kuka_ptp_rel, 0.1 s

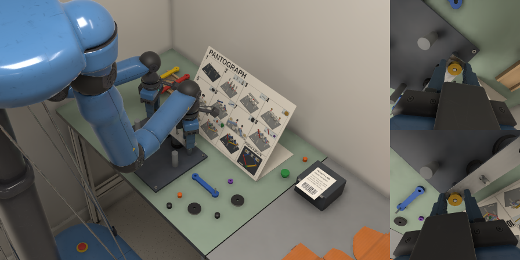R joints -15 6 90 0 -96 -135, 460 -111 863, 0 0 -100, 49 87 0, 37. L joints -18 8 88 0 -96 136, 463 87 862, 0 0 -100, 89 46 0, 37. Torso joints 780. Base. Camera -340 -1011 2146, 47 51 -72, 74 -67 0

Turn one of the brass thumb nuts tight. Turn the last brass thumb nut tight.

R: PTP_REL {A1 -0.01, A2 0.04, A3 0.02, A4 -0.02, A5 -0.12, A6 -9.33}
L: PTP_REL {A1 0.02, A2 0.01, A3 -0.07, A4 0.03, A5 0.06, A6 9.37}
